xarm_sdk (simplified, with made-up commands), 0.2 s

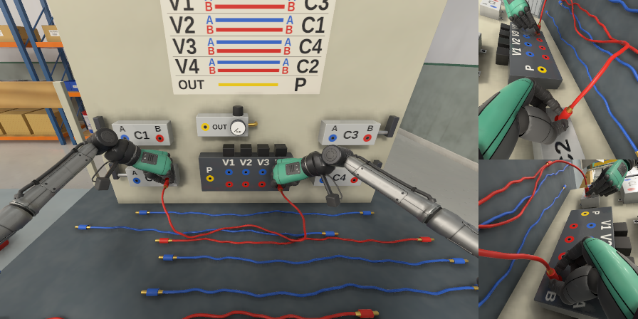R 681 -133 122, 62 0 -78, 0 100 0, 0, tips 15 37 123, 16 59 126, 7 45 62, -11 44 56, -22 42 51. L 683 238 138, 51 3 -86, -5 100 0, 0, tips 16 -37 124, 16 -59 126, 6 -45 63, -10 -44 55, -22 -42 51. Base. Head 0 22. Camera 135 0 502, 89 0 -46, 0 -100 0
right.set_servo_cartesian([681.5, -132.7, 121.9, 179.9, 38.6, 179.9])
right.set_gripper_position(3)
right.move_thumb(15.3, 37.0, 123.5)
right.move_index(16.3, 59.4, 125.6)
right.move_middle(6.7, 45.2, 62.2)
right.move_ring(-10.5, 43.5, 55.6)
right.move_little(-21.9, 42.1, 50.6)
left.set_servo_cartesian([683.1, 238.2, 138.3, 179.8, 31.0, -177.0])
left.set_gripper_position(0)
left.move_thumb(16.4, -37.5, 123.5)
left.move_index(15.9, -59.4, 125.8)
left.move_middle(6.5, -45.3, 62.6)
left.move_ring(-10.5, -43.5, 55.3)
left.move_little(-22.2, -42.5, 50.7)
base.move(0.0, 0.0, 0.0)
head.move(0.1, 22.0)

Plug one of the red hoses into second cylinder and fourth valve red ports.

right.set_servo_cartesian([684.9, -133.9, 120.7, 180.0, 38.7, 179.7])
right.set_gripper_position(0)
right.move_thumb(20.8, 70.6, 105.7)
right.move_index(22.8, 24.2, 106.5)
right.move_middle(6.6, 45.2, 62.6)
right.move_ring(-10.2, 42.9, 55.3)
right.move_little(-21.3, 42.1, 50.7)
left.set_servo_cartesian([689.6, 239.0, 136.3, 179.9, 32.1, -178.4])
left.move_thumb(20.8, -71.7, 104.9)
left.move_index(23.9, -23.2, 105.8)
left.move_middle(6.1, -45.3, 62.0)
left.move_ring(-10.6, -43.5, 55.1)
left.move_little(-21.7, -42.2, 50.4)
base.move(-0.1, 0.0, 0.0)
